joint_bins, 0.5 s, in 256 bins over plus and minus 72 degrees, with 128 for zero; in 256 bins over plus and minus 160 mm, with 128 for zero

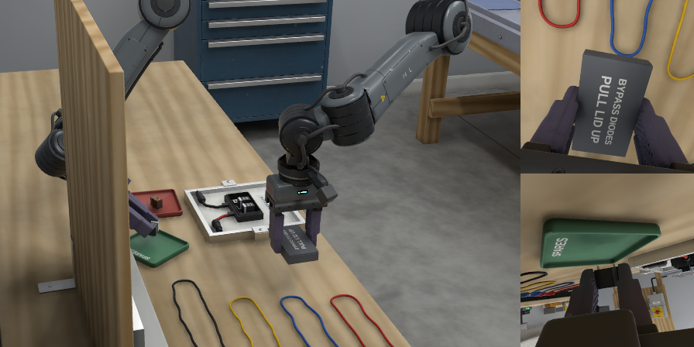R joints 23 3 70 31 -46 -90 74, 384 -270 47, -5 77 -63, -100 -6 1, 23. L joints 25 -1 -36 55 -46 -71 -72, 455 16 93, 0 0 -100, 49 -87 0, 53. Torso joints 754. Base. Camera 1694 175 818, -89 -16 -43, -19 98 4

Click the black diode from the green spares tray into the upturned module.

129 131 127 121 133 132 122 0 128 128 128 128 128 128 128 117 128 128 128 128
